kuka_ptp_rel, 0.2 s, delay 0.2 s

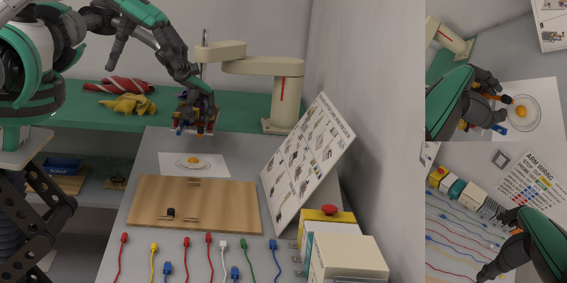R joints 11 98 37 94 97 -95 9, 393 -472 456, 0 0 -100, 100 0 0, 96, tips 15 -12 123, 21 106 124, 4 106 125, -13 107 122, -28 104 102. L joints 118 78 -119 129 -127 84 -86, 438 326 147, -1 1 -100, -78 -63 0, 31, tips 15 -24 124, 23 -70 126, 7 -69 125, -10 -40 65, -22 -39 59. Torso joints 294. Base. Camera 566 -1638 713, -4 95 -31, 99 7 8

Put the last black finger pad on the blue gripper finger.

R: PTP_REL {A1 0.03, A2 -0.61, A3 -0.16, A4 0.50, A5 -0.46, A6 -0.02, A7 0.12}
L: PTP_REL {A1 -1.64, A2 -5.43, A3 0.13, A4 1.64, A5 -0.55, A6 -1.61, A7 2.08}
L: GRIP(31.0)
SET_torso({t1 3.1})
